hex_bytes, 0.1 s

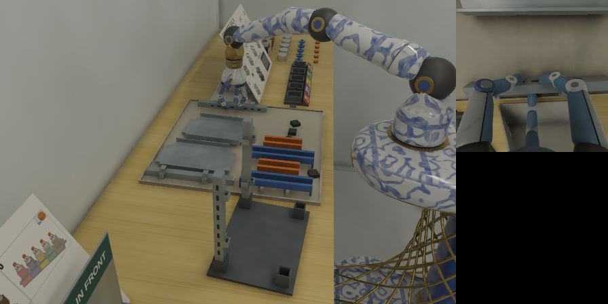R 18 721 1416, 0 100 0, -70 0 71, 33, tips 0 -26 146, 21 11 145, -21 12 145. Base. Camera 749, 0 55 84, 100 0 0

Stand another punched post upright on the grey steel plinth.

7FD7FA810800800800B3880080080081380E808800800800800800800
